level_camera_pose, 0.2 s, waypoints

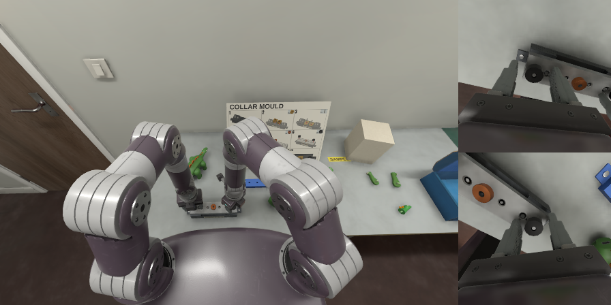R 18 843 304, 0 100 0, 66 0 75, 47. L -153 843 298, -1 100 0, 99 1 14, 56. Base. Camera 906, 0 82 57, 100 0 0
R505711326500600500566500575047 L462711324499600500599501514056 B500500500

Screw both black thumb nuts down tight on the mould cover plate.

L462711324499600500599501513061
